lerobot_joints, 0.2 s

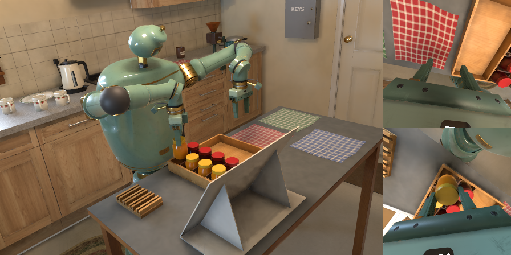R joints 119 19 -98 129 130 -92 90, 320 -34 145, 0 1 -100, -70 71 1, 51. L joints 142 68 -124 132 136 -102 90, 381 294 165, 1 0 -100, 0 -100 0, 66. Torso joints 294. Base. Camera 1242 -782 716, -68 61 -40, 69 72 -9
{"right_j1.pos": 119.0, "right_j2.pos": 18.6, "right_j3.pos": -98.2, "right_j4.pos": 129.1, "right_j5.pos": 130.4, "right_j6.pos": -91.5, "right_j7.pos": 90.1, "right_grip.pos": 47, "left_j1.pos": 141.8, "left_j2.pos": 68.2, "left_j3.pos": -124.3, "left_j4.pos": 131.6, "left_j5.pos": 135.7, "left_j6.pos": -101.8, "left_j7.pos": 89.7, "left_grip.pos": 60, "t1.pos": 293.7, "forward.pos": 0.0, "left.pos": 0.0, "turn_left.pos": 0.0}

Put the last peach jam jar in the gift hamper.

{"right_j1.pos": 118.4, "right_j2.pos": 18.5, "right_j3.pos": -98.6, "right_j4.pos": 129.2, "right_j5.pos": 129.3, "right_j6.pos": -91.2, "right_j7.pos": 90.3, "right_grip.pos": 38, "left_j1.pos": 141.8, "left_j2.pos": 68.2, "left_j3.pos": -124.3, "left_j4.pos": 131.6, "left_j5.pos": 135.7, "left_j6.pos": -101.8, "left_j7.pos": 89.7, "left_grip.pos": 60, "t1.pos": 293.8, "forward.pos": 0.1, "left.pos": 0.2, "turn_left.pos": 0.0}
